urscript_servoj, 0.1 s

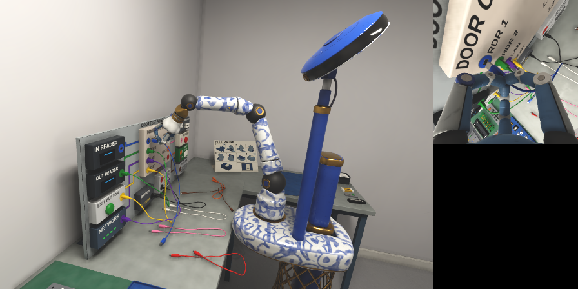R joints 43 23 73 83 138 -60 34, 623 59 387, 58 -4 -81, -81 -1 -58, 0, tips 0 -8 130, 8 1 134, -8 2 134. Torso joints 572. Base. Camera 137 1055 663, 19 -95 -24, -97 -22 8
servoj([0.7556, 0.3975, 1.2679, 1.4508, 2.4000, -1.0523, 0.5889])
rq_move(255)
set_thumb([0.000, -0.008, 0.130])
set_index([0.008, 0.001, 0.134])
set_middle([-0.008, 0.002, 0.134])
set_torso([0.572])
set_base([0.000, 0.000, 0.0000])

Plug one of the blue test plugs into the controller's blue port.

servoj([0.6782, 0.4286, 1.2273, 1.3953, 2.3656, -1.1228, 0.5903])
rq_move(236)
set_thumb([0.000, 0.003, 0.121])
set_index([-0.015, -0.009, 0.111])
set_middle([0.016, -0.009, 0.110])
set_base([0.000, 0.000, -0.0004])
